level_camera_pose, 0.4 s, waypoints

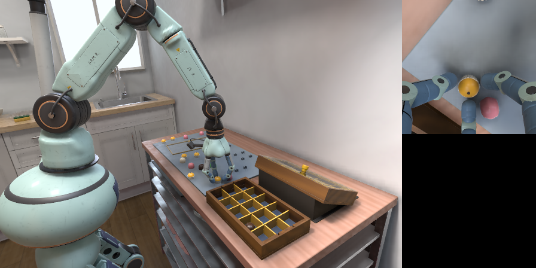R 27 396 688, -1 100 0, 73 1 69, 31, tips 0 -24 147, 20 12 146, -21 12 147. Base. Camera 425, -2 32 95, 100 8 0
R507599422499600500573501569031t500500500i500500500m500500500 B500500500

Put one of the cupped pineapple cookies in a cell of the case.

R507599422499600500572501569021t500505500i496497500m505498500
